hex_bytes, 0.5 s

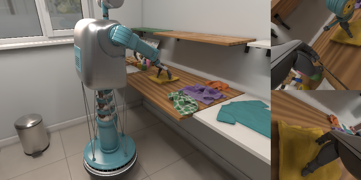R 237 526 1418, 1 100 0, 95 -1 -32, 96, tips 16 -9 124, 21 102 125, 4 102 125. L 31 395 1600, 17 98 3, -97 17 -17, 23, tips 15 -28 124, 21 -67 126, 4 -66 125. Base. Camera 1328, -1 41 91, 100 2 0

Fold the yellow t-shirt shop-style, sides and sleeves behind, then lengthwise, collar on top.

7837977F88177FA5CF05F800800800800800800800800800800800800800800800C20800800800800800800800800800800800800
